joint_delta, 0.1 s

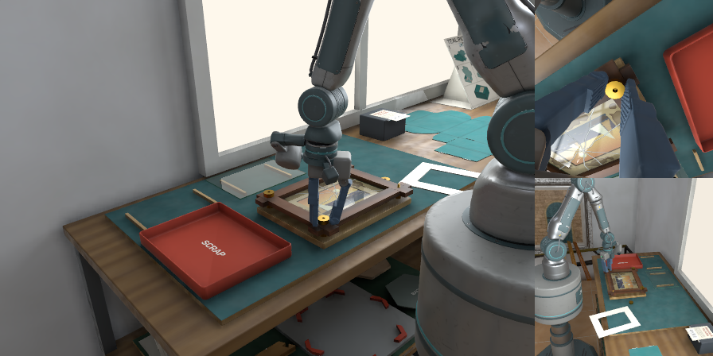R joints -34 25 138 4 14 65, 332 210 71, 3 4 -100, 57 82 5, 23. Torso joints 227. Base. Camera -416 672 557, 83 -39 -40, -45 -89 -6

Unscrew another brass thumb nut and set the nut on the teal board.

R502501499553511170494
